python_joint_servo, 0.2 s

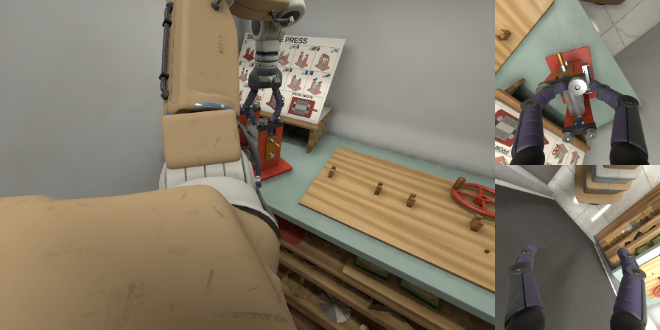R joints 161 17 -127 96 -77 61 65, 347 -215 298, 0 0 -100, 0 100 0, 126, tips 0 -74 146, 0 74 147. L joints 5 136 -32 78 -72 50 80, 194 668 208, -1 0 -100, -99 -13 1, 36, tips 0 27 146, 0 -26 147. Torso joints 395. Base. Head 80 36. Camera 46 88 480, 14 79 -59, 99 -17 0
right.servo_j([2.803, 0.295, -2.209, 1.676, -1.341, 1.069, 1.129])
right.gripper.move(0.126)
right.move_thumb(0.000, -0.074, 0.146)
right.move_index(0.000, 0.074, 0.147)
left.servo_j([0.087, 2.372, -0.566, 1.367, -1.262, 0.879, 1.390])
left.gripper.move(0.036)
left.move_thumb(0.000, 0.027, 0.146)
left.move_index(0.000, -0.026, 0.147)
torso.move(0.395)
base.move(0.000, 0.000, 0.000)
head.move(1.399, 0.632)

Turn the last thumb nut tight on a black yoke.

right.servo_j([2.804, 0.293, -2.211, 1.674, -1.342, 1.071, 1.126])
left.servo_j([0.095, 2.373, -0.571, 1.368, -1.257, 0.880, 1.880])
left.gripper.move(0.035)
left.move_thumb(0.000, 0.024, 0.146)
left.move_index(0.000, -0.023, 0.147)
base.move(0.000, 0.000, 0.001)
